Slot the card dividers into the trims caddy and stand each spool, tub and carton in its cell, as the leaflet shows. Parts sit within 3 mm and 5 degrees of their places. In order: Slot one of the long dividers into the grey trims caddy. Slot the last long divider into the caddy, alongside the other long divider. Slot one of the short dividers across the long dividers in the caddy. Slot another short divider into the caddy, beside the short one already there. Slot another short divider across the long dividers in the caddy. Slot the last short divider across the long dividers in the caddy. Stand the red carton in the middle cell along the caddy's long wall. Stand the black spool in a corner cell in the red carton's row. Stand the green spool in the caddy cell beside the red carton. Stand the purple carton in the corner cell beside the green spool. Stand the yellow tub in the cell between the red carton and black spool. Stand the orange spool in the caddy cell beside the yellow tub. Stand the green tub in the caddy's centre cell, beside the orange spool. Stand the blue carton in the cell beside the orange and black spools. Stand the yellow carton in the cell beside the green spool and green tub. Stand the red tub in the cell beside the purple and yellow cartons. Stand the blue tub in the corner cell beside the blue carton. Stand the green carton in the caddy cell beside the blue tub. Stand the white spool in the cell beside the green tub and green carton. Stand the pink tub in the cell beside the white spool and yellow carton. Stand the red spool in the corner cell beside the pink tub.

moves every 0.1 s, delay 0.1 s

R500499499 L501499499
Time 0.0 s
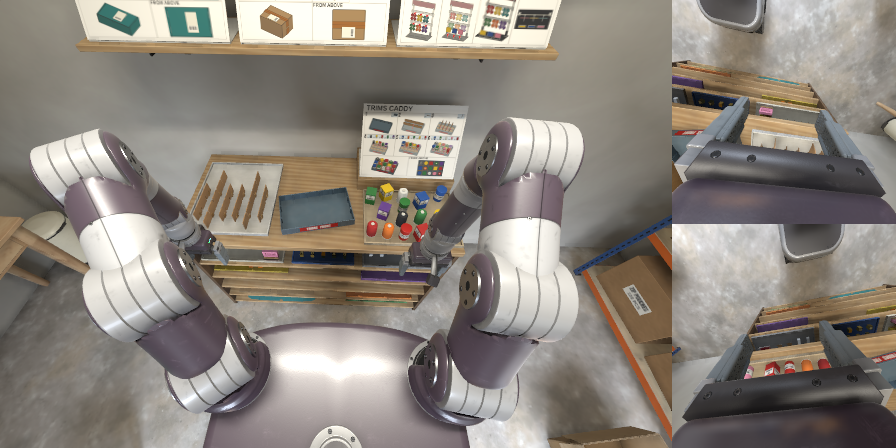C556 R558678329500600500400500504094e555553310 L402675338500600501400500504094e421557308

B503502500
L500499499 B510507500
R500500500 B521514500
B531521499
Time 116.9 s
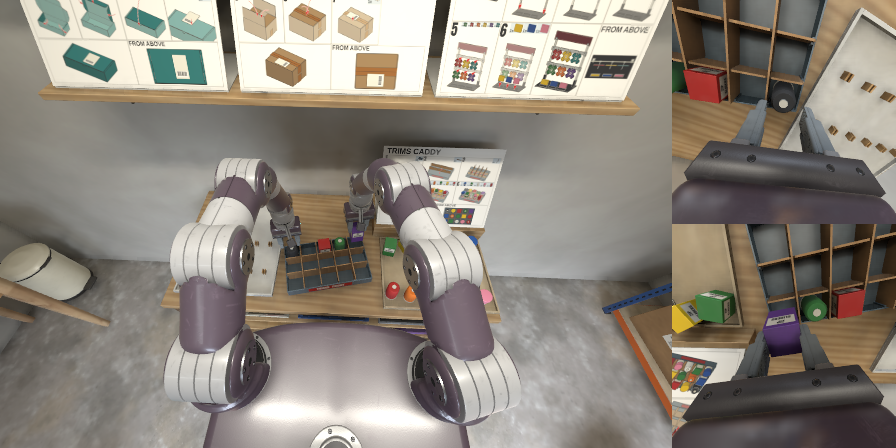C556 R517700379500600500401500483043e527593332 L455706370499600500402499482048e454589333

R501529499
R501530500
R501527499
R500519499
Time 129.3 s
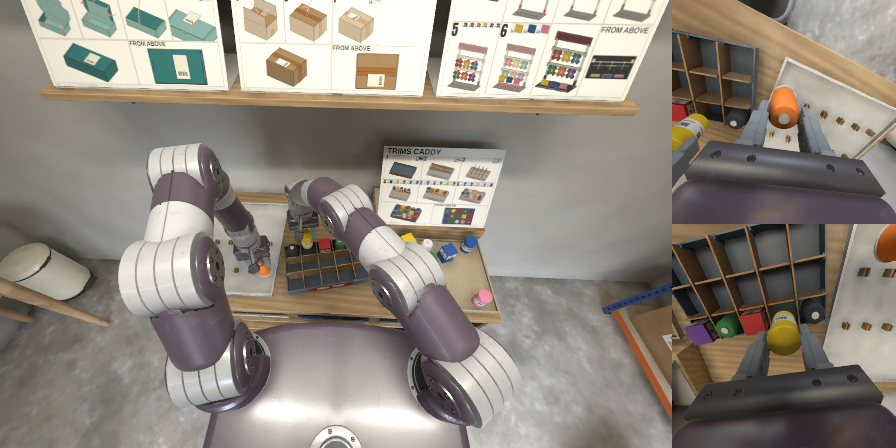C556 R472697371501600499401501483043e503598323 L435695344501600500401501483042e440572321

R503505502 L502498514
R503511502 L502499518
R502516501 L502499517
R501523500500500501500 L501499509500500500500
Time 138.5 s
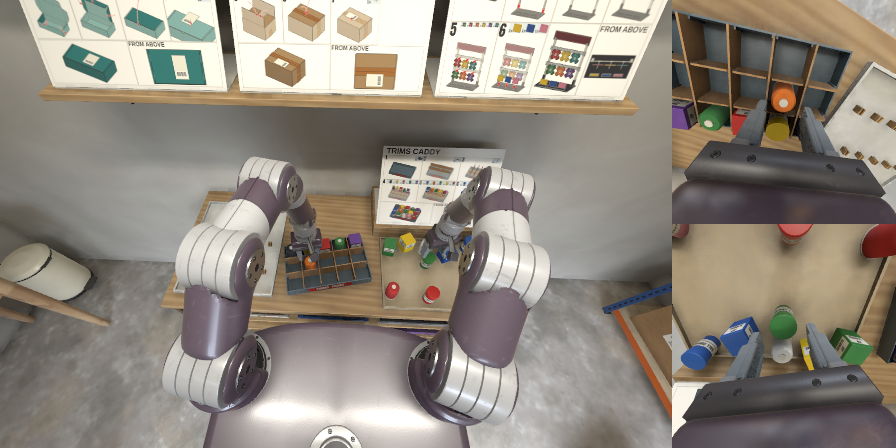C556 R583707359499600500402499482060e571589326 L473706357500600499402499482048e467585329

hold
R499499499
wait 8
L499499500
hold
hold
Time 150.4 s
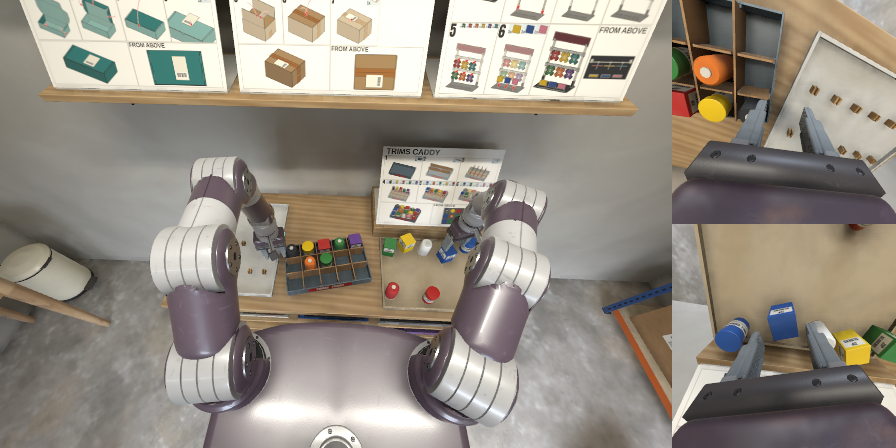C556 R604708367500600499405500470059e581598326 L443706359500600499402499482048e445585330

hold
hold
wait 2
R498500500
hold
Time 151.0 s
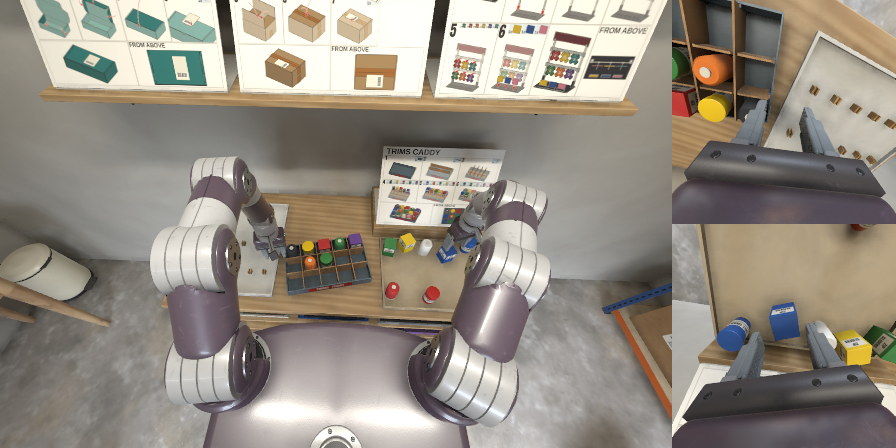C556 R604708367500600500405500470059e581598326 L443706359500600499402499482048e446585330

R499499499
hold
hold
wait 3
R499505499
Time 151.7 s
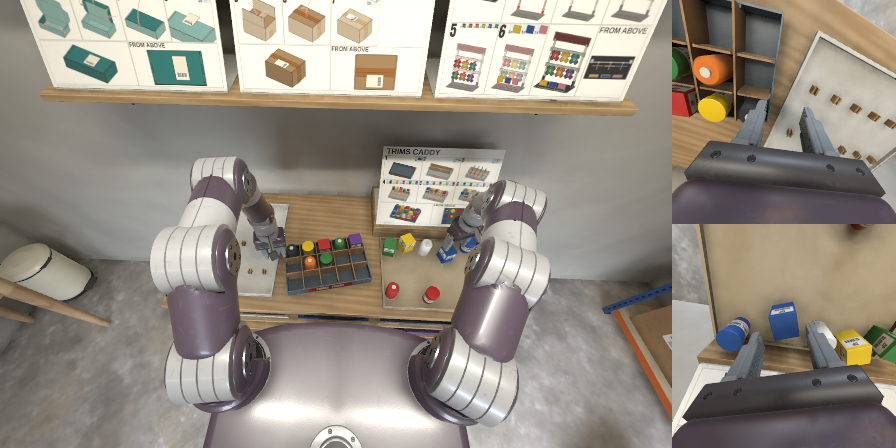C556 R604708367500600500405500470059e581598326 L443706359500600499402499482048e446585330

R499511499
R499518499
R499521499
R498519499
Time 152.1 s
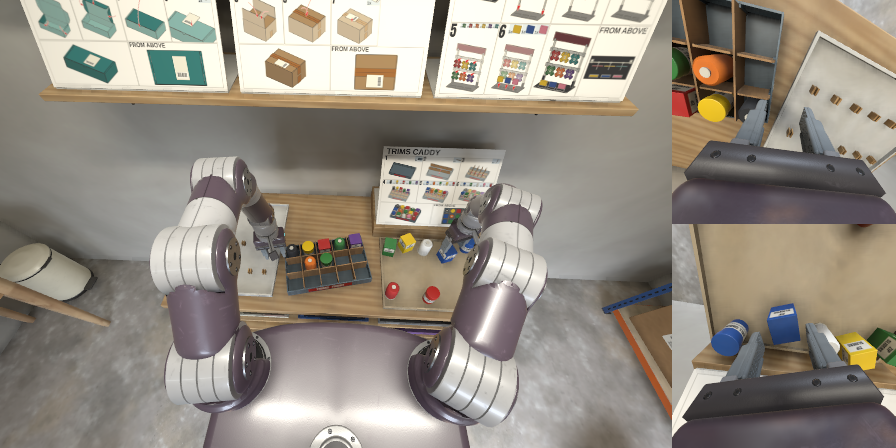C556 R604714367500600499405500470059e582605326 L443706359500600499402500482048e446585330

R499513499501499500500
R499506499
hold
hold
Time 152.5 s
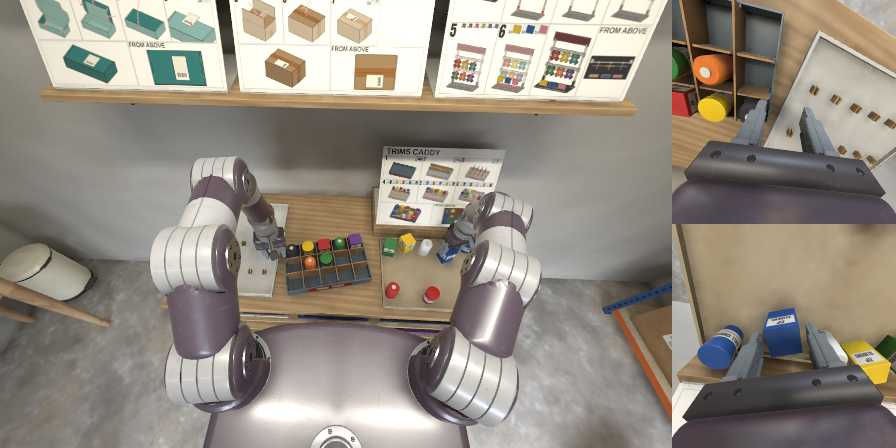C556 R603719367500600500405500469059e582608326 L443706359500600499402499482048e446585330

R500499499500500500473
hold
hold
hold
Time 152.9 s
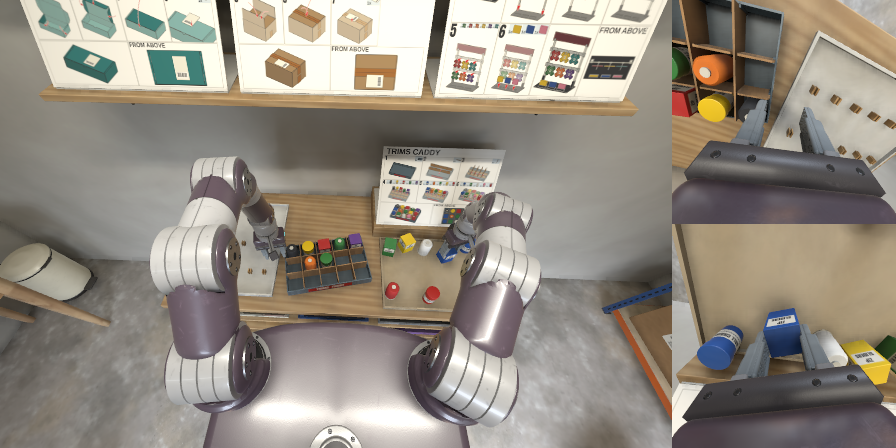C556 R604719367500600500405500469043e582608327 L443706359500600499402500482048e446585330

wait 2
R499494499 L495499499
R499486499 L488499499
R499472499 L478499500
R499462499 L469500500
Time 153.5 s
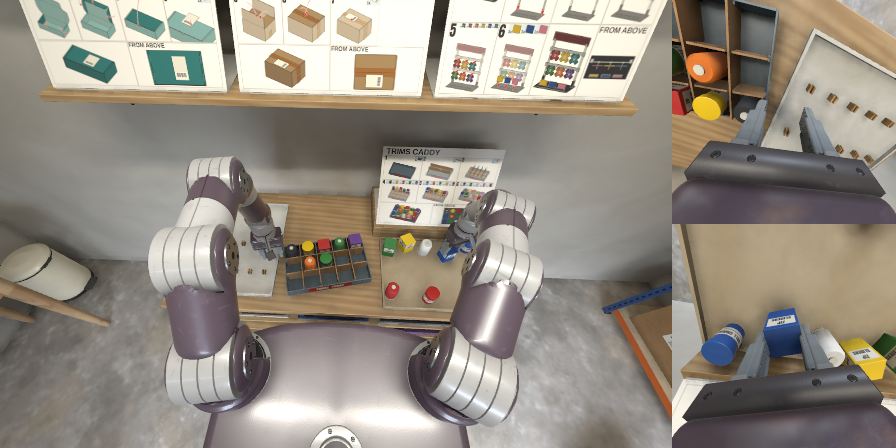C556 R603715366500600500405500469043e581606326 L440706359500600499402500482048e444585330

R499458499 L459500500
R497461498 L454499501
R492471498 L457499502
R484483498500501500500 L463500501
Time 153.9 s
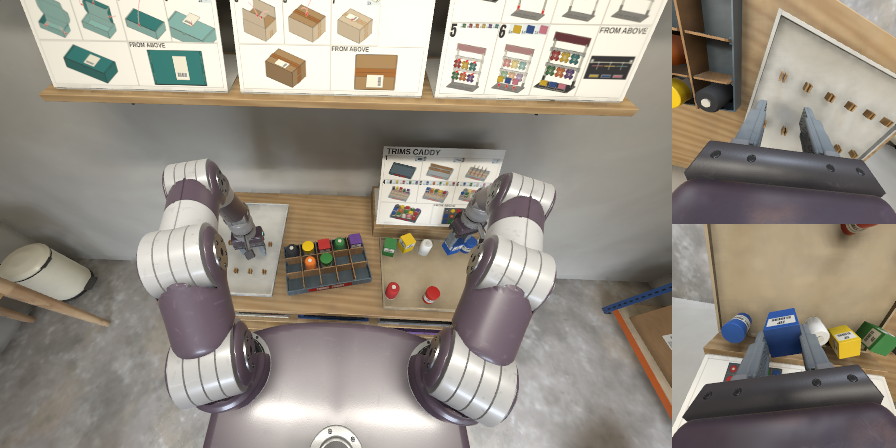C556 R603699367500600500405500469043e580589324 L421706360500600499402500482048e431587329

R471492497 L474499500
R460497495500501500500 L484499500
R450499494 L492499499
R445499493499502501500 L497499499
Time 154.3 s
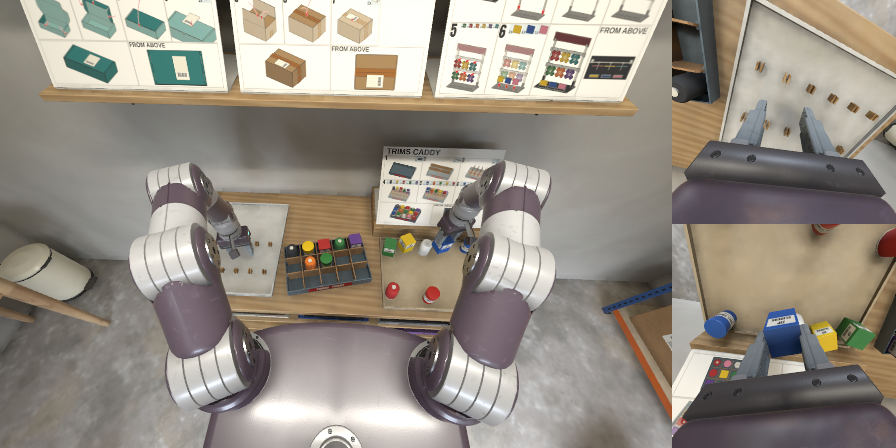C556 R590697365501600500404501471043e574585325 L414706360500600498402500482048e426588328

R443499493
R443499494500502501500
R443499494
R442499493500502501500
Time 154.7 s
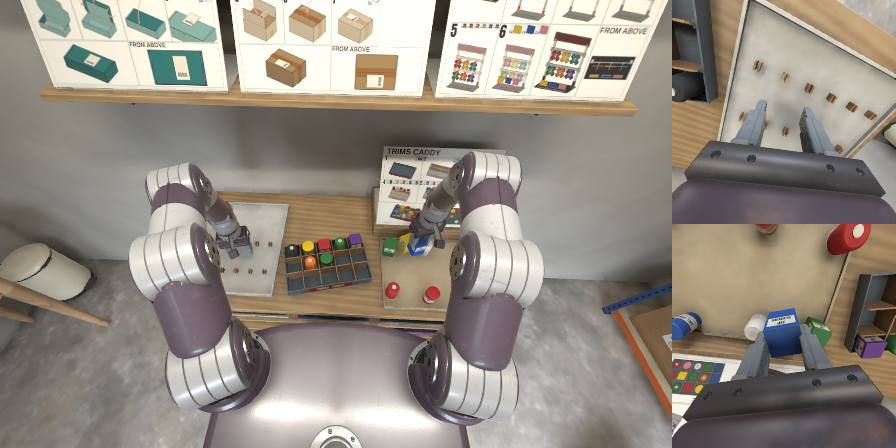C556 R567697363501600500404501473043e561580326 L414706360500600499402499482048e426588328

R442499493
R443499494500501501500
R443499494500501501500
R442499493500502501500
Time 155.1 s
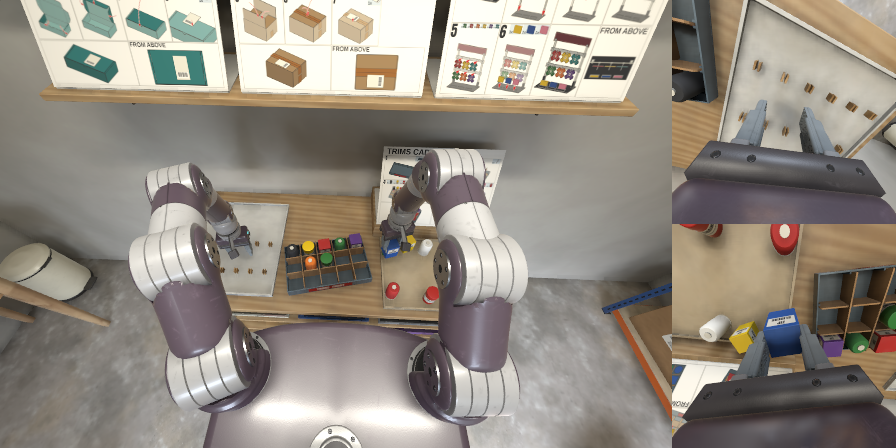C556 R540697361501600500403501475043e541578326 L414706360500600499402499482048e426588328

R443499493
R443499494500502501500
R443499494
R443499493500501501500
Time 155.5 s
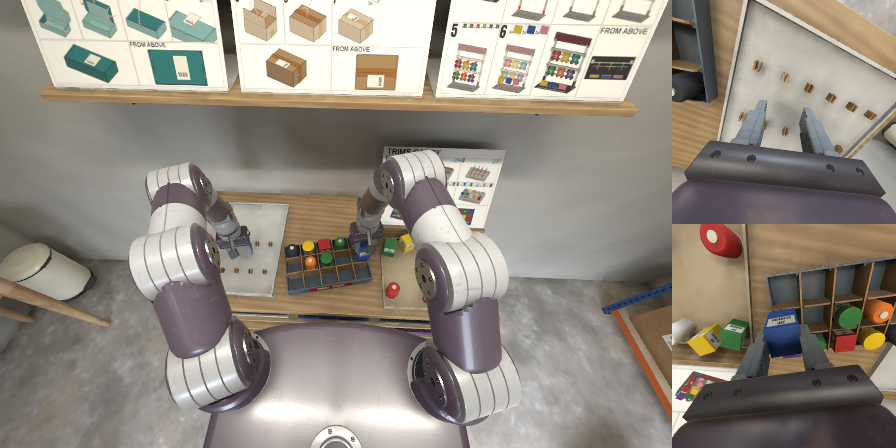C556 R516697359501600500403501478043e525579324 L414706360500600499402499482048e427588328

R443499494500501501500
R443499494500502501500
R443499494500502501500
R443499494
